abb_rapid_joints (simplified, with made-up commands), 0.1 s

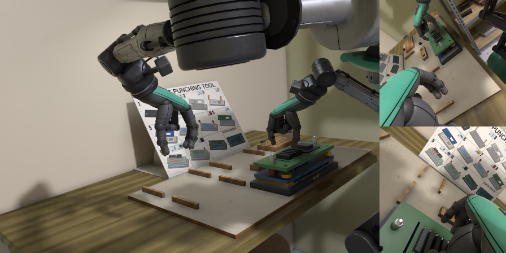R joints 16 23 -43 133 -4 -97 49, 385 -61 925, 5 1 -100, 100 -2 5, 32, tips 15 15 124, 15 79 126, 7 44 74, -10 40 65, -22 40 57. L joints 78 80 -78 101 122 -76 -75, 407 313 1001, 0 0 -100, 0 100 0, 48, tips 15 -15 124, 23 -78 125, 7 -78 126, -10 -40 66, -21 -39 59. Torso joints 307. Base. Camera -152 800 1178, 71 -67 -18, -70 -71 -9
T_ROB_R: MoveAbsJ [15.6,23.5,-42.9,132.8,-4.0,-97.1,48.5], v10, fine, tool0;
T_ROB_R: g_MoveTo 31.7;
T_ROB_R: Set_thumb [14.9,14.7,124.2];
T_ROB_R: Set_index [15.0,78.8,125.7];
T_ROB_R: Set_middle [6.6,43.9,73.6];
T_ROB_R: Set_ring [-10.0,40.5,64.9];
T_ROB_R: Set_little [-21.8,39.6,57.2];
T_ROB_L: MoveAbsJ [78.1,80.0,-77.9,100.7,122.5,-76.0,-75.1], v10, fine, tool0;
T_ROB_L: g_MoveTo 48.1;
T_ROB_L: Set_thumb [14.9,-15.2,124.3];
T_ROB_L: Set_index [23.5,-78.1,125.4];
T_ROB_L: Set_middle [6.8,-78.4,125.6];
T_ROB_L: Set_ring [-9.7,-40.1,66.2];
T_ROB_L: Set_little [-21.4,-39.4,59.3];
Set_torso [307.2];
Set_base [0.0,0.0,0.0];

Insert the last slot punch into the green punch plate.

T_ROB_R: MoveAbsJ [14.7,28.5,-34.4,132.2,3.8,-92.8,44.8], v400, fine, tool0;
T_ROB_R: g_MoveTo 31.9;
T_ROB_R: Set_thumb [15.3,15.3,124.1];
T_ROB_R: Set_index [15.1,78.2,125.7];
T_ROB_R: Set_middle [6.6,44.0,73.4];
T_ROB_R: Set_ring [-10.0,40.4,66.1];
T_ROB_R: Set_little [-20.8,39.6,59.0];
T_ROB_L: g_MoveTo 48.2;
T_ROB_L: Set_thumb [14.8,-15.5,124.3];
T_ROB_L: Set_index [23.5,-78.5,125.4];
T_ROB_L: Set_middle [6.8,-78.6,125.4];
T_ROB_L: Set_ring [-9.8,-40.3,65.6];
T_ROB_L: Set_little [-21.6,-39.5,59.4];
Set_base [0.1,0.0,0.0];
